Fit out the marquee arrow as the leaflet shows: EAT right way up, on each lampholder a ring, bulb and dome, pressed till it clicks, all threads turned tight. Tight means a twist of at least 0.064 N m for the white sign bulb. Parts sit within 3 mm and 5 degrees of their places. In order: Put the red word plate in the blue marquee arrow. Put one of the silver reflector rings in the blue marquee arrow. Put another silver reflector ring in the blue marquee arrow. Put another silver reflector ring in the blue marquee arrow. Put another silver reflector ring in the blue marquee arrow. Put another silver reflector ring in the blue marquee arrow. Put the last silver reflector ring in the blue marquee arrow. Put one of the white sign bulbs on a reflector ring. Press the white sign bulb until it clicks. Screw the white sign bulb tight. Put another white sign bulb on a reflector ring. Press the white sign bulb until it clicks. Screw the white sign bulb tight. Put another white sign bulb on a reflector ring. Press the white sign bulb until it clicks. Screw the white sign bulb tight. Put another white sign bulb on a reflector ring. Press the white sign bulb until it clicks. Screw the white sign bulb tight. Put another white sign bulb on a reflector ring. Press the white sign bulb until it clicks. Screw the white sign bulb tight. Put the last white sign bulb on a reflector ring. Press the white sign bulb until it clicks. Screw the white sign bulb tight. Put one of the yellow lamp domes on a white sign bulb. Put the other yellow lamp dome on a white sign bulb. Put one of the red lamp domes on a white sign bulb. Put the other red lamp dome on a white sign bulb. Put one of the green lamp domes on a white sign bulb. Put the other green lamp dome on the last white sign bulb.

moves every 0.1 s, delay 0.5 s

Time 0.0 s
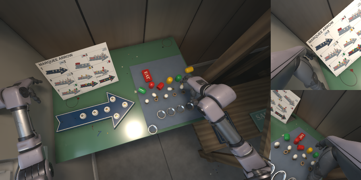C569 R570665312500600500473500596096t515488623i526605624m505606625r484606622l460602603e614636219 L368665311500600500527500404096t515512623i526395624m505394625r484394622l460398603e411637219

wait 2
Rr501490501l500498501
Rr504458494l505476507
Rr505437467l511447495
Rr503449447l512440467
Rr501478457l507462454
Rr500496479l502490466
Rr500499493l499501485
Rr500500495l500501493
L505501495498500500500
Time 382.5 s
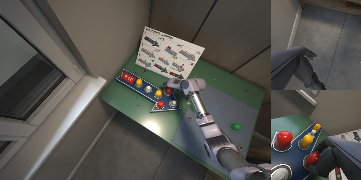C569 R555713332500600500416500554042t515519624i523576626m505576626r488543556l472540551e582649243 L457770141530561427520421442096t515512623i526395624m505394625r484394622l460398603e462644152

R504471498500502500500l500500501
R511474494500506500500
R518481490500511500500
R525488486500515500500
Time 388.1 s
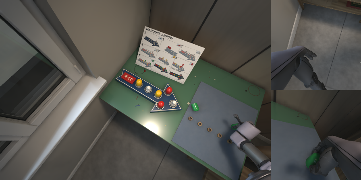C569 R666724273500600500597500522035t515521625i523571626m505572626r489540566l473538559e623622207 L457770141530561427520421442096t515512623i526395624m505394625r484394622l460398603e462643152

R499495500r500500497l500500498
R497487501500499500500i499491498r500500497l500500498
R489482504500497500500
R477482509500493501500t502521494r500501497l500501498
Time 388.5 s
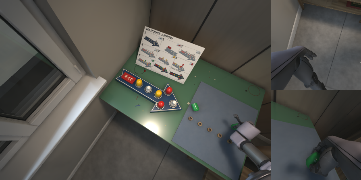C569 R666724273500600500597500522032t515524624i523571625m505572625r489540563l473538557e623622207 L457770141530561427520421442096t515512623i526395624m505394625r484394622l460398603e462643152

R464484514500490501500t502522494i499490498l500501498
R455488516500487500500t503525492i499488497m500487495l500501498
R451491517500486500500t503529491i499487497m500485495r500501499
R451492518500486501500t503530489i499486496r500502499l500501499
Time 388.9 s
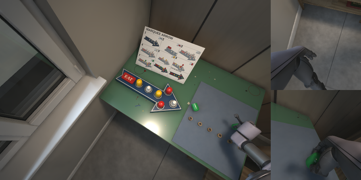C569 R665721273501600500597499523033t515523624i523570625m505572625r489540559l473538555e625619207 L456770141530561427520421442096t515512623i526395624m505394625r484394622l460398603e462644152

R450491520500485501500t503527491i499488497m500486495
R450491519500485500500t503528491i499487497m500485495l500501499
R451491518500486500500t502520494i499490498m500488496
R450491518500486500500i499491498m500489496
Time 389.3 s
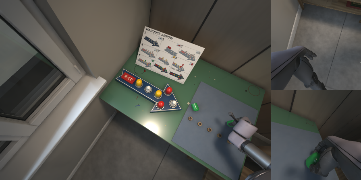C569 R651714278500600501593499536033t515523624i523570625m505572625r488541557l473539552e628615204 L457770141530561427520421442096t515512623i526395624m505394625r484394622l460398603e462644152

R450491519500485501500
R450491518500485501500
R450491518500486500500
R450491518500486500500
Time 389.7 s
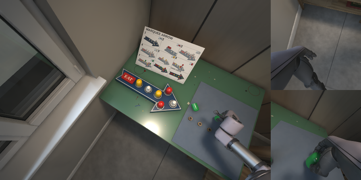C569 R630711286500600500583500555032t515524624i523570625m505572625r488543556l472540551e622622201 L457770141530561427520421442096t515512623i526395624m505394625r484394622l460398603e462644152

R450491519500485501500
R451490518500485501500
R451490518500486500500
R450491518500486500500
